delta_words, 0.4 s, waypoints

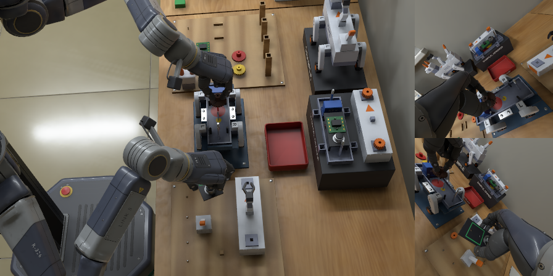R -70 1037 530, 0 100 0, 93 0 37, 44, tips 15 15 125, 23 73 125, 6 74 125, -10 41 59, -22 41 54. L -45 1030 759, 0 100 0, -100 0 -3, 2, tips 16 -34 124, 16 -57 125, 6 -44 66, -10 -41 58, -21 -40 53. Base. Camera 1181, -6 85 53, 100 7 0

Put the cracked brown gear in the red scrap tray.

R right 0 cw 1 close 15t500506499i500496499m500498500r500500501l500500500 L right 60 up 4 near 23 tipaway 0 close 2t501489497i502510496m500499497r499499499l500499498 B500500500
